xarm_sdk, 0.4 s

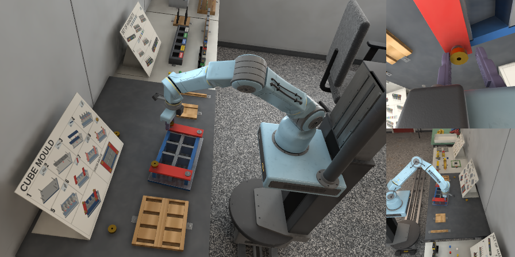R 595 7 94, 0 0 -100, 30 96 0, 38. Base. Camera 511 857 928, -1 -70 -71, -99 -8 10
arm.set_servo_cartesian([595.1, 7.0, 94.0, -179.9, 0.2, 162.8])
arm.set_gripper_position(450)
base.move(0.0, 0.0, 0.0)

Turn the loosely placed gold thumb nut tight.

arm.set_servo_cartesian([599.5, 1.7, 93.8, -179.9, 0.2, 182.7])
